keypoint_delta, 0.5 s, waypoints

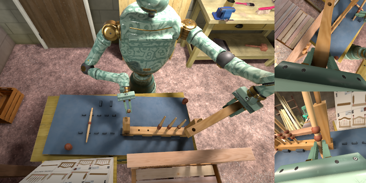R -18 886 371, 19 41 -89, -98 4 -19, 14. L 470 651 283, -38 91 -18, -43 0 90, 37. Base. Camera 1064, 4 86 50, 100 -4 0

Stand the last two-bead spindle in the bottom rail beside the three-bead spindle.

R618542428501424482529422484 L500499500516501467484500534 B500500500
